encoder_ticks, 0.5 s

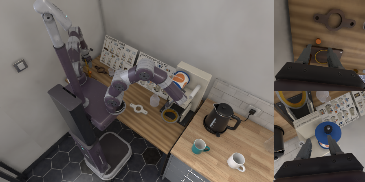R joints 62 21 19 101 -119 -56 81, 389 -456 389, 66 31 -69, -5 93 37, 52. L joints 45 64 7 85 1 23 132, 379 503 113, 1 1 -100, -4 -100 -1, 52. Torso joints 917. Base. Camera -383 -723 1352, 50 40 -77, 62 -78 -1
2750,2281,2264,3197,691,1406,2965,52,2558,2771,2132,3018,2057,2310,3551,52,917,0,0,2048

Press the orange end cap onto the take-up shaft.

2751,2281,2264,3198,691,1406,2964,52,2566,2916,2139,2898,2059,2278,3541,52,917,0,0,2048
